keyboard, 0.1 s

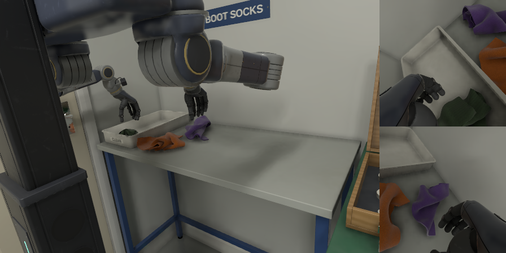R -12 252 983, -1 100 -3, 27 3 96, 39, tips 15 20 125, 21 74 125, 4 74 125, -12 75 122, -27 77 109. L -317 276 1144, -12 98 -13, -63 -18 -75, 69, tips 15 -5 125, 21 -89 125, 4 -89 125, -13 -89 122, -28 -90 109. Base. Camera 384, -3 29 96, 99 11 0

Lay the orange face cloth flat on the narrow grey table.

R> a14 f6 w19 e1 L> r9 w3 i1 e1 l1 x1
